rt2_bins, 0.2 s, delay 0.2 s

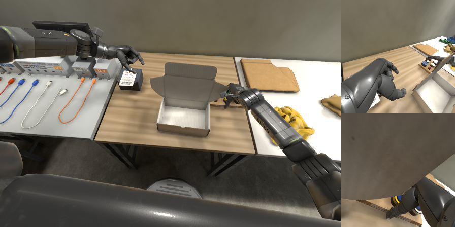R 606 -218 828, 21 11 -97, 98 1 21, 96, tips 15 -10 124, 22 106 124, 3 103 125, -12 96 121, -28 97 106. L 561 228 1021, -20 -68 -71, -96 28 0, 32, tips 15 -14 124, 14 -79 126, 6 -43 74, -10 -40 66, -21 -39 60. Base. Head 8 57. Camera 63 11 1448, 54 8 -84, 14 -99 0

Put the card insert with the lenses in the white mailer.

0 127 128 134 128 128 128 35 128 128 128 128 128 128 128 128 128 128 128 128 128 128 128 128 128 128 128 128 128 169 128 128 128 128 128 128 128 128 128 128 128 128 128 128 128 128 128 128 128 128
